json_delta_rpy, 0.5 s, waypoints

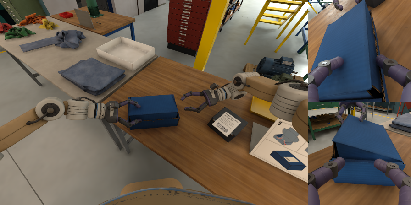R 457 -199 105, -2 97 -24, 100 2 0, 44, tips 0 -30 146, 0 30 146. L 423 30 104, 16 -87 -46, -95 -1 -31, 49, tips 0 33 146, 0 -33 146. Base. Head -6 50. Camera 97 -9 566, 64 -7 -77, -11 -99 0

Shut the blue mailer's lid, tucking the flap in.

{"right": {"position": {"x": -0.5, "y": -0.3, "z": 0.0}, "rotation": {"roll": -0.2, "pitch": 0.1, "yaw": -0.2}, "thumb": {"thumb_x": 0.0, "thumb_y": 0.7, "thumb_z": 0.0}, "index": {"index_x": 0.0, "index_y": -0.1, "index_z": 0.1}}, "left": {"position": {"x": -12.5, "y": -3.7, "z": -10.4}, "rotation": {"roll": -1.5, "pitch": 12.3, "yaw": 6.2}, "grip": 0.58, "thumb": {"thumb_x": 0.0, "thumb_y": 10.3, "thumb_z": 0.0}, "index": {"index_x": 0.0, "index_y": -13.9, "index_z": 0.0}}}
